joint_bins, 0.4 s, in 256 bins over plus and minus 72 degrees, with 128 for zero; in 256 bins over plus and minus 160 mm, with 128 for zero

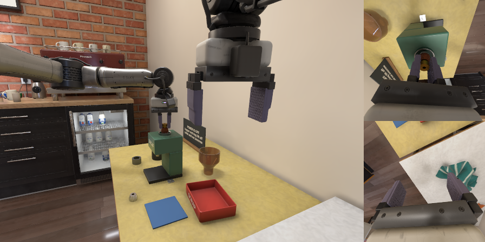R joints 88 7 -79 89 -93 99 1, 500 64 324, 2 3 -100, 98 -19 1, 94. L joints 68 66 -70 91 -99 90 -82, 520 468 209, 1 1 -100, -96 27 0, 19. Torso joints 323. Camera 330 -160 375, 37 90 -23, 92 -38 1

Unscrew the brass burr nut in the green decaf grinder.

128 128 128 128 128 128 128 255 125 128 132 128 127 129 211 0 128
